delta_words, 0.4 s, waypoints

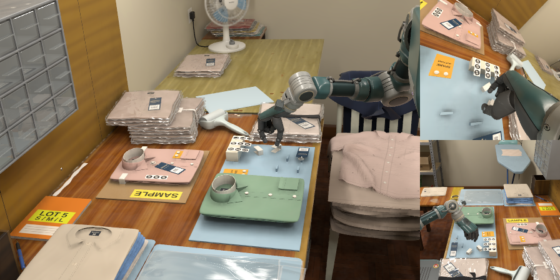R 145 731 1503, 0 100 0, -78 0 62, 17, tips 15 24 124, 15 68 126, 6 44 74, -10 40 65, -21 39 59. Base. Camera 796, -3 43 90, 100 7 0

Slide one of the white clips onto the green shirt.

R right 34 down 20 away 57 cw 5 close 2t500502500i500501500m500500501r500500501l500500501 B500500500
